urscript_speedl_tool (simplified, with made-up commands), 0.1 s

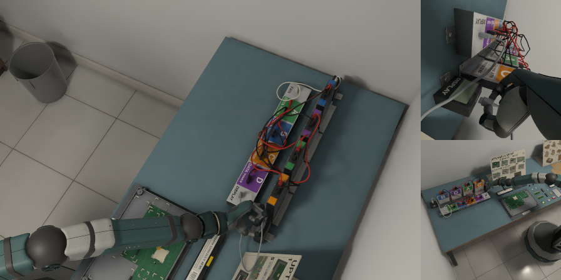R 59 1341 389, 79 50 -35, 44 -7 90, 4, tips 18 33 106, 18 60 109, 6 45 64. Base. Camera 1431, -7 89 45, 100 7 0

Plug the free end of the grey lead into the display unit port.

speedl(in_tool([0.000, 0.000, 0.000, -0.04, -0.03, -0.11]), a=5)
rq_move(255)
set_thumb([0.000, 0.000, 0.000])
set_index([0.000, 0.000, 0.000])
set_middle([0.000, 0.000, 0.000])
set_base([0.000, 0.000, 0.00])
